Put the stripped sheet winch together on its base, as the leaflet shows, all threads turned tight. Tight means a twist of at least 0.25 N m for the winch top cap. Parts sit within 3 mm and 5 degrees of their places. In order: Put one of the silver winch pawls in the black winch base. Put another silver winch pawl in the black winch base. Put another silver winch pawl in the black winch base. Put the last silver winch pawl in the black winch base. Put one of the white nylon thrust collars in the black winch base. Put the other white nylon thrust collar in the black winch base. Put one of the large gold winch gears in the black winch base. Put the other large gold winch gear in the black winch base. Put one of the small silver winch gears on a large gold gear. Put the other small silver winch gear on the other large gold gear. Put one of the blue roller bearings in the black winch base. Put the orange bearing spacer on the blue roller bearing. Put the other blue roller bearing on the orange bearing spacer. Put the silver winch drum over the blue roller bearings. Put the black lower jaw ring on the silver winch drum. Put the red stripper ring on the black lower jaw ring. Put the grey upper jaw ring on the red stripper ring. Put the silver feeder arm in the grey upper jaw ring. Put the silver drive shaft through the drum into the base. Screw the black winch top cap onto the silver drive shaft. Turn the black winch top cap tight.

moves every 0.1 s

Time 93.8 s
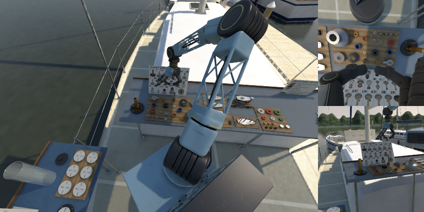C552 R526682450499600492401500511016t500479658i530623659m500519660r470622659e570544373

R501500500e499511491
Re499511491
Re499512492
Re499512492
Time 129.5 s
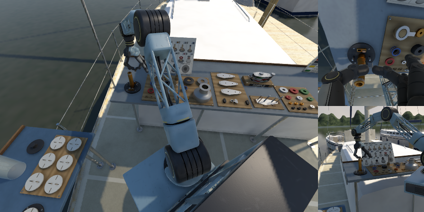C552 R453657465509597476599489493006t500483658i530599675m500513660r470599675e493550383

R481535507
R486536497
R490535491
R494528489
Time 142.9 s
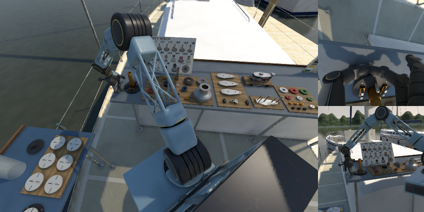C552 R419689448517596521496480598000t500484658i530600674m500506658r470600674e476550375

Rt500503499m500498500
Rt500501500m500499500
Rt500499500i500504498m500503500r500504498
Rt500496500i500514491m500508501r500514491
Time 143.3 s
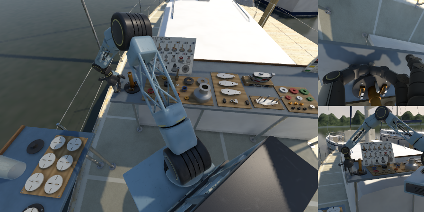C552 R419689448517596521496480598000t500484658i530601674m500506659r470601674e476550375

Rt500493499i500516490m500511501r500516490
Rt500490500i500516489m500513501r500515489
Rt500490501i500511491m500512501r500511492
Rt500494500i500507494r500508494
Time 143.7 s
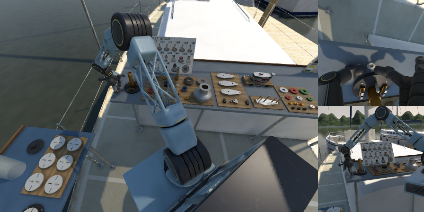C552 R419689448517596521496480598018t500477658i530618662m500518659r470617663e476550375

Rt500498499r500505496
Ri500503498r500502498
hold
Rr500501499
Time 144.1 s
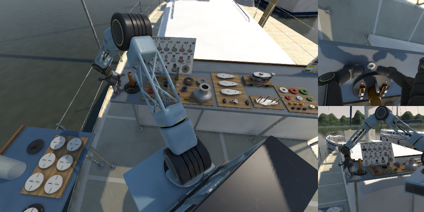C552 R419689448517596521496480598027t500473657i530625657m500524660r470624657e476550375

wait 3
R500500500499501500500
R500500500497501500500
R501499500495501500500
R501499500494501501500
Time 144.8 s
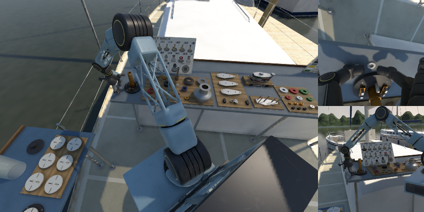C552 R419689448517597517497484599027t500473657i530625657m500524660r470624657e477552377

R500499500494501500500
R500499501493501500500
R501497501493501500500
R501494500493501500500
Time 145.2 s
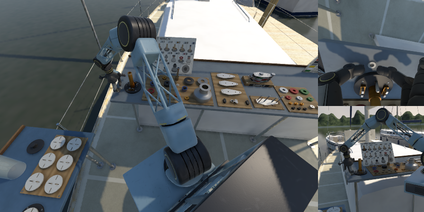C552 R419688447517598507498493600027t500473657i530625657m500524660r470624657e480555380

R500494500496501500500
R500495500
hold
hold
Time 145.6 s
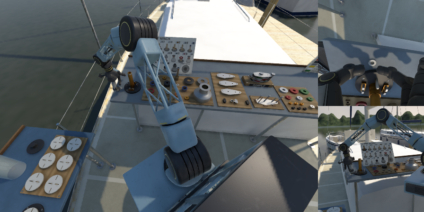C552 R419686447517598503499497600027t500473657i530625657m500524660r470624657e480555381

R500500500
hold
R500500500
R500502503
R501504505
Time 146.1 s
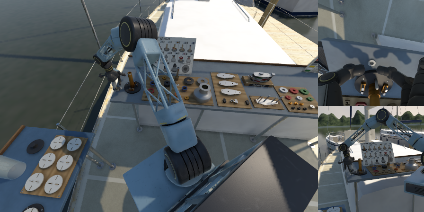C552 R419687448517598503499497600027t500473657i530625657m500524660r470624657e480556382

R501507504
R500510501
R500510500
R500509500
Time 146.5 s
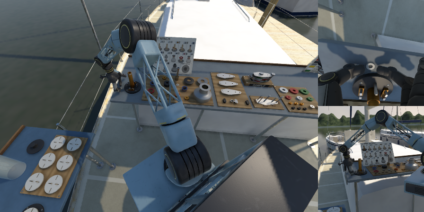C552 R419691449517598503499497600027t500473657i530625657m500524660r470624657e480558383

R500506500
R500504500
hold
hold
Rt500501501
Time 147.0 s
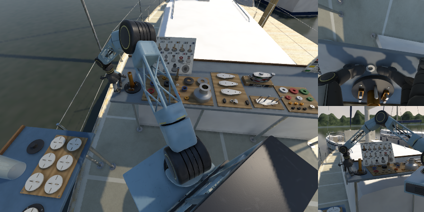C552 R419692449517598503499497600027t500474658i530625657m500524660r470624657e479559383

hold
Rt500501501m500498500
Rt500505500m500495500
Rm500495500
Rt500504500m500495500
Rt500503500m500495500
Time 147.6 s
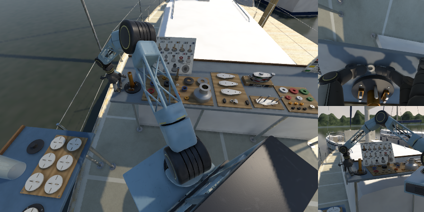C552 R419692449517598503499497600018t500478658i530625657m500519660r470624657e479559383

Rt500503500m500495500
Rt500500499m500498498r500499501
Rt500501498i500496504m500495497r500493506
Ri500493506m500496497
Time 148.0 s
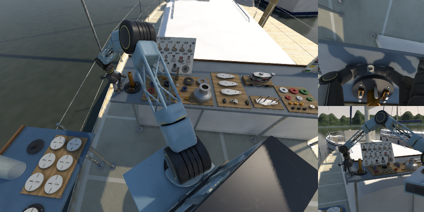C552 R419692449517598503499497600016t500478658i530624658m500518660r470622659e479559383

R500499499t500503499i500491507m500495498r500492506
R500497499i500492506r500492506
R500496499i500494505r500492506
R501496500i500497503r500492505
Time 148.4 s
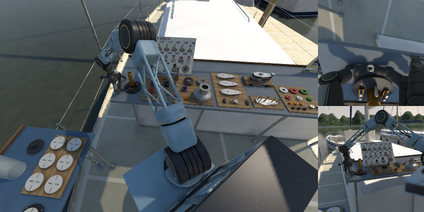C552 R419691449517598504499496600016t500478658i530613667m500517660r470612667e479558383

R502491501r500492505e506498501
R504483501i500499501r500493504
R510476504i500497502r500493504
R517474506
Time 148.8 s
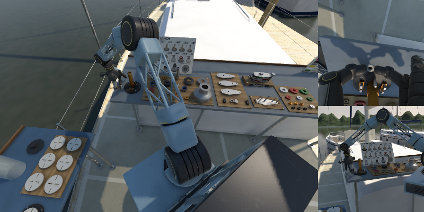C552 R420686449517598503499497600016t500478658i530611668m500517660r470604672e482555382

R524478508500500500500
R527484508501500500500
R523493506
R518499504
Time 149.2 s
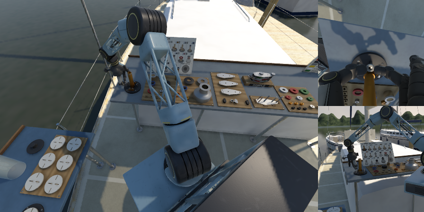C552 R432677453517598505499495600016t500478658i530609670m500517660r470601674e489548380

R510503502
hold
hold
hold
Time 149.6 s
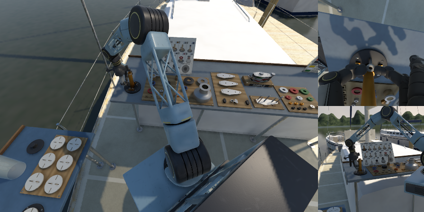C552 R434678453517598504499496600016t500478658i530609670m500517660r470601674e491548380

R500502500
R501505501
R501506501
R500506500
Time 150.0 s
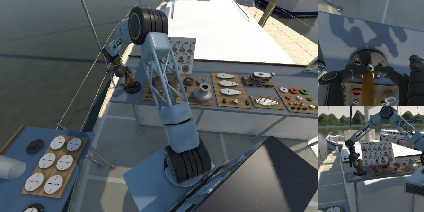C552 R435680453517598504499496600016t500478658i530609670m500517660r470601674e490549380

R500506499
R500507500
R500508501500500499500e499505504
R500509500500500498500e497507505
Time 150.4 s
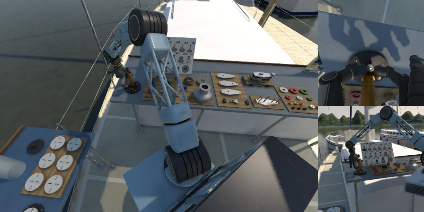C552 R434682453517598504499496600016t500478658i530609670m500517660r470601674e489551382

R500510500500500498500
R500511500500500498500
R500511500
R500509499
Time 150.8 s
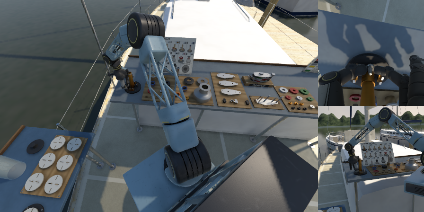C552 R434687453520598504499496600016t500478658i530609670m500517660r470601674e487554383

R500505499
hold
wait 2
R500499500t500502499m500498499
Rt500499500m500499500
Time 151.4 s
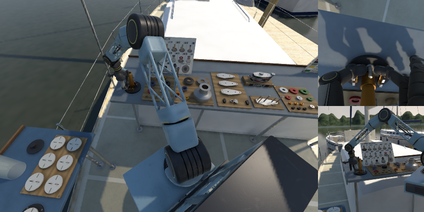C552 R434689453520598504499496600016t500478658i530609670m500517660r470601674e487554384

R500498500m500501500
R500497500
R501489500t500498500i500502499m500503500r500503498
R501479500t500496500i500509494m500506500r500513492
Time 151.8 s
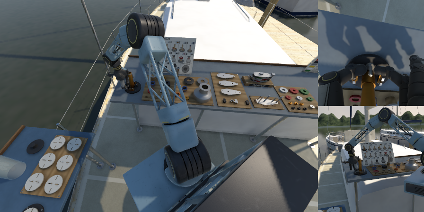C552 R434687453520598504499496600018t500477658i530609669m500518660r470601673e487553383

R500465500t500497500i500509493m500505500r500516490
R499454500r500517488
R500445500500498499500i500505496r500512491e511478485
R501442500500495499500r500508494
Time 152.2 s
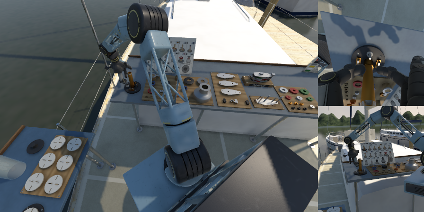C552 R434668453520598505498495600026t500474658i530614666m500523660r470620661e491545377

R504448500500490500500i500505496
R508457500499486500500i500505496r500501499
R517468500499483500500i500505496r500501499
R527477501500482500500i500505496r500502498
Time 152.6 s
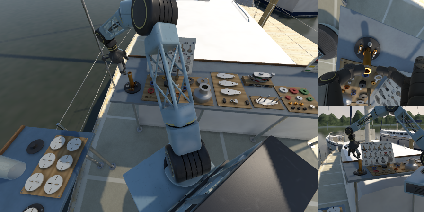C552 R438649453519598509478496597026t500474658i530620662m500523660r470623659e498535370

R541486501500477500500i500505495
R551493502499472500500e543480487
R554502502499470500500i500504496r500503497e545484489
R552507501499469500500e543487489
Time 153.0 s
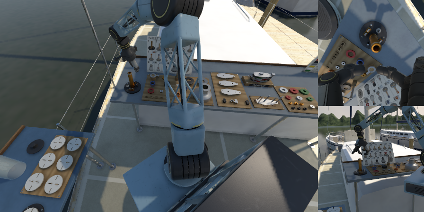C552 R455645454515598514447496585026t500474658i530620661m500523660r470623659e515527364

R548510501499469500500e540491491
R547512501500470500500e540494493
R546514502500470500500
R544515501499470500500i500505496
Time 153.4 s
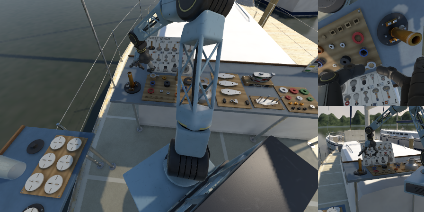C552 R476650455507598519414496552026t500474658i530621660m500523660r470623659e532524361

R543516501499470500500
R544517502499470500500i500503497
R544518502500470499500
R544519502500470499500e550516503
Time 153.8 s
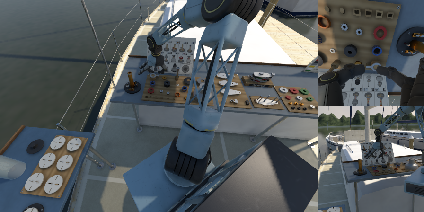C552 R497658456497598519400497502026t500474658i530625657m500523660r470623659e550526361

R546521502500469500500e555522504
R550524503499468500500e558527504
R551527503499468499500e558531504
R550528503500469499500
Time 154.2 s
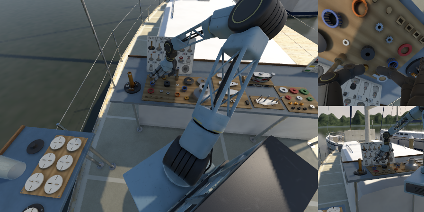C552 R518669456490598515410497456026t500474658i530625657m500523660r470623659e575538363

R548528502500473500500
R542526502500478500500
R533524502500483499500
R523520501500489499500
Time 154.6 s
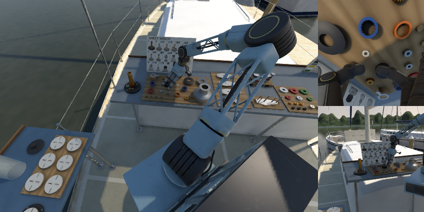C552 R536680457485598510431497428026t500474658i530625657m500523660r470623659e593552363

R515516500500494500500
R508508500
R502503500
hold
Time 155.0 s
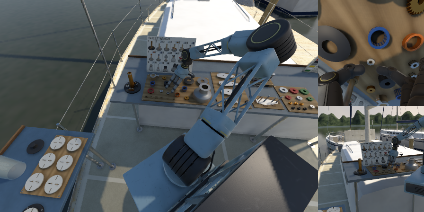C552 R540685457485598509435497424026t500474658i530625657m500523660r470623659e597556364

hold
R500507500
R500514499
R500514499
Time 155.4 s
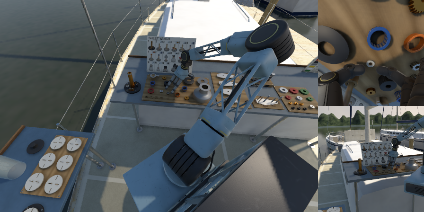C552 R540688457485598509435497424026t500474658i530625657m500523660r470623659e597557365

R501509500
R500506500
R499504500
hold
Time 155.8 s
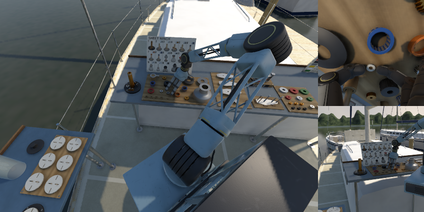C552 R541691457485598509435497424026t500474658i530625657m500523660r470623659e597558366

hold
R500501500t500503500m500496500r500502498
Rt500505500m500495500
Rm500495500
Rm500495500
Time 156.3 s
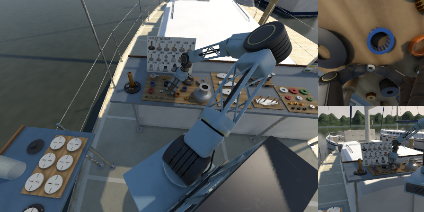C552 R541691457485598509435497424018t500478657i530625657m500519660r470622660e596558366

Rt500503500m500495500
Rt500499500i500499501m500499499
Rt500501499i500495505m500496498r500500499
Ri500493506m500496497r500496503
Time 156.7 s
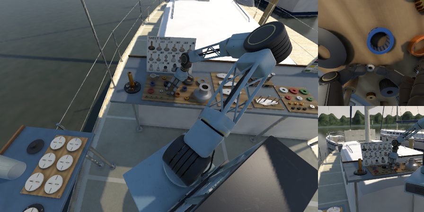C552 R541691457485598509435497424016t500478657i530624658m500517660r470621661e597558366

R500500500t500503499i500493506m500495498r500494505
R500498500i500492506r500496503
R500497500i500492506r500498502
R500496500501500499500i500492506r500498501
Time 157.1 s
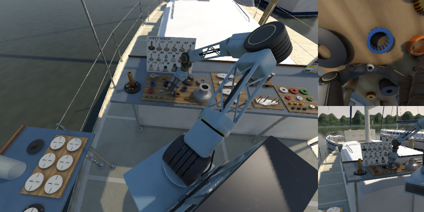C552 R541690457485598509435497424016t500478658i530618662m500517660r470613667e597558366

R500491500i500492506r500498501e501496496
R499483500i500492505e501494493
R497473500t500502499i500494504m500497499r500504497
R492461499r500507495
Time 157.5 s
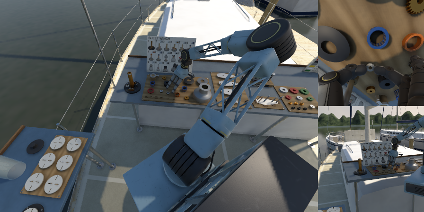C552 R540683457485598509435498424016t500478658i530608669m500517660r470606671e596554363

R485456498i500499500r500508494
R476458498i500501499m500498499r500508494
R464465498500499500500i500502498
R453473497500497500500t500503499i500502499m500497499
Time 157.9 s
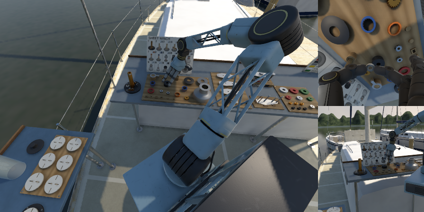C552 R530665456485598510435498424016t500478658i530608669m500517660r470610669e590544359

R446482496499494500500t500502499e480495512
R440491496499490501500
R438500496499487501500r500505496
R437505495500485500500i500501500
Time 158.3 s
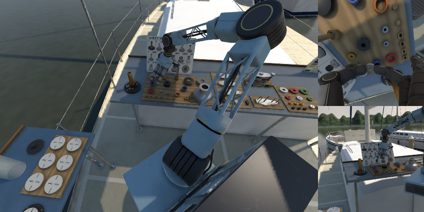C552 R504661454484598507446497416016t500478658i530609669m500517660r470611668e580544366

R437511495500485501500
R439515496499485501500e475520532
R441518497499485501500i500502498e474522532
R444520497500487500500i500503497e472522530
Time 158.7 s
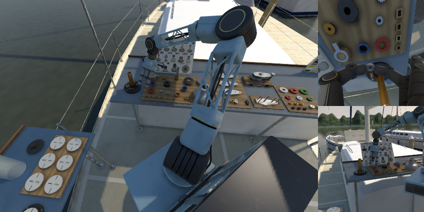C552 R481665453483598502464496407016t500478658i530611668m500517660r470611668e568552380

R450520496500489500500i500502498
R457519497500492501500i500499501
R466517498501495501500
R475515499
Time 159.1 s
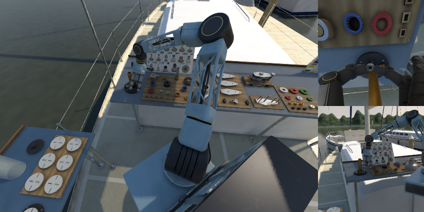C552 R460674451483598499479495402016t500478658i530612667m500517660r470611668e557559390

R485511499500499500500
R494505499i500500499m500497499
hold
R500499500i500500499
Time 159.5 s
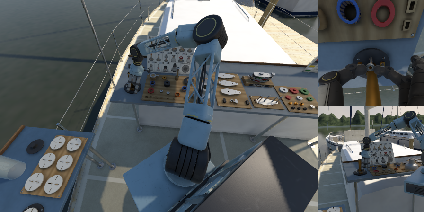C552 R455678451483598499480496402016t500478658i530610668m500517660r470611668e553561392

hold
R500502499500500498500
R499505498499500493500
R498507498499500492500
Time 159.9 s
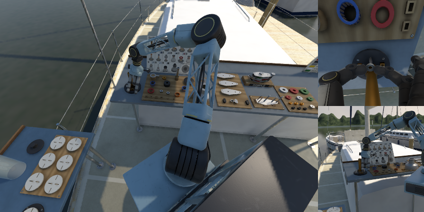C552 R455678451485599499480496402016t500478658i530610667m500517660r470611668e550561392

R498507499499500496500
R501506500
R501507500
R499508500500500502500
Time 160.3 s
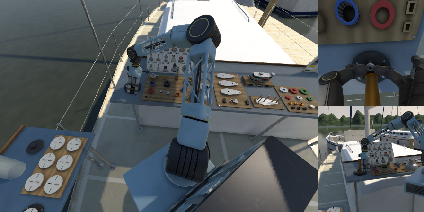C552 R455682451490600497480496402016t500478658i530610667m500517660r470611668e547562394

R500508499501500505500
R502511500502500507500
R501513500502500507500
R500511499501500506500
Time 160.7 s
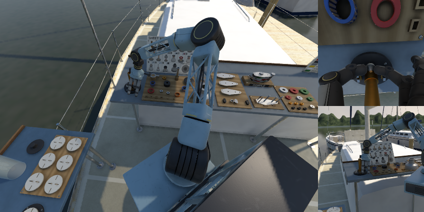C552 R455686451483598499480496402016t500478658i530610667m500517660r470611668e553565394

R501509500e509509503
R500506500e504506502
Re500502501
hold
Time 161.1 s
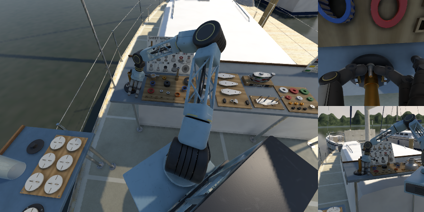C552 R455689450479598500480495402016t500478658i530610667m500517660r470611668e555567395

R500500500
hold
Rm500498499r500503498
R500499500t500500501m500499500r500501500
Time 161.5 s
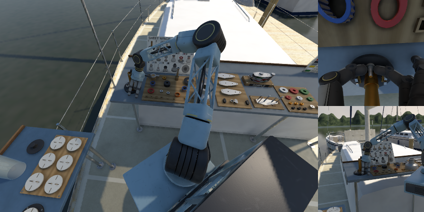C552 R455689451479598500480495402016t500478658i530610667m500517660r470611668e555567395

R500498500t500499500m500501500
hold
R500493500t500498500i500502499m500503500
R500484500t500495500i500508495m500506500r500507495
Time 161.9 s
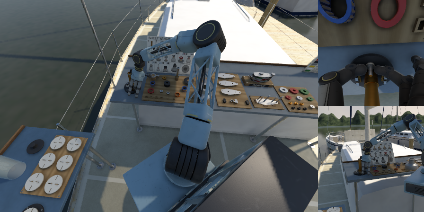C552 R455688451479598500480495402018t500477658i530611667m500518660r470611668e555567394

R502478500t500492500i500509494m500509500r500510492
R504477501t500490500i500509493m500511499r500510492
R512482506500502499500i500507495m500509500
R523487512499506499500i500505496m500505500r500505496
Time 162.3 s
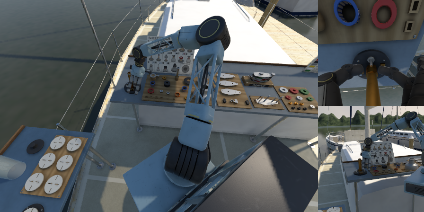C552 R457679452479598500479496402038t500468658i530622659m500529660r470621660e557562391

R536492518497510499500r500503497e518500494
R549495523495515498500i500501499e521503495
R556498527493520498500r500503497e520504495
R558500529492523498500e517505496
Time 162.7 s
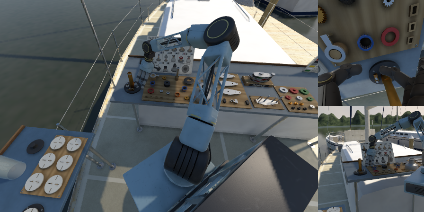C552 R476676461481598498458490410042t500466658i530624657m500531660r470621660e565562388

R558503528492523498500r500505496e516508498
R556504527493521498500e516511500
R552506524494518499500r500502498
R544509521495514499500
